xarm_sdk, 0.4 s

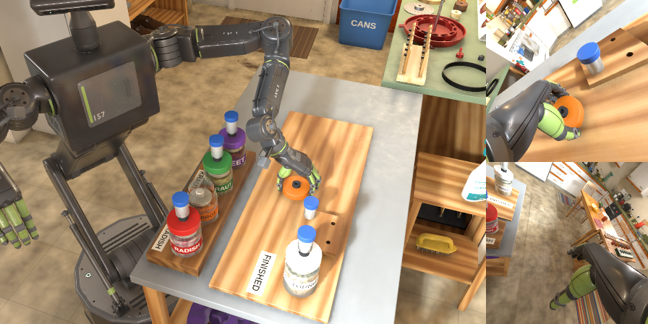R 359 -352 281, 0 0 -100, 100 0 0, 96, tips 15 -12 123, 21 106 124, 4 106 125, -13 107 122, -28 104 102. L 502 308 27, 0 0 -100, -76 -65 0, 71, tips 15 -4 125, 21 -89 126, 4 -92 125, -12 -89 122, -28 -87 109. Base. Camera 1112 -414 991, -56 48 -68, 65 76 0
right.set_servo_cartesian([359.3, -351.6, 280.6, -179.9, -0.1, 90.0])
right.set_gripper_position(850)
right.move_thumb(14.9, -12.0, 123.1)
right.move_index(21.1, 105.6, 124.2)
right.move_middle(3.9, 106.3, 125.3)
right.move_ring(-12.5, 106.7, 121.6)
right.move_little(-28.1, 104.4, 102.2)
left.set_servo_cartesian([502.5, 308.0, 27.1, -179.9, 0.0, -49.2])
left.set_gripper_position(633)
left.move_thumb(14.8, -4.3, 124.6)
left.move_index(21.4, -89.1, 125.6)
left.move_middle(3.8, -92.4, 125.2)
left.move_ring(-12.2, -89.1, 121.8)
left.move_little(-28.0, -87.2, 108.9)
base.move(0.0, 0.0, 0.0)

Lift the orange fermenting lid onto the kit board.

right.set_servo_cartesian([359.5, -351.3, 280.6, -179.9, -0.1, 90.0])
left.set_servo_cartesian([502.3, 308.0, 47.8, -180.0, 0.0, -49.2])
left.set_gripper_position(755)
left.move_thumb(14.9, 3.6, 124.5)
left.move_index(21.7, -97.5, 125.6)
left.move_middle(3.8, -99.8, 125.3)
left.move_ring(-12.4, -97.6, 121.8)
left.move_little(-27.1, -93.9, 107.4)
base.move(0.0, -0.2, 0.0)
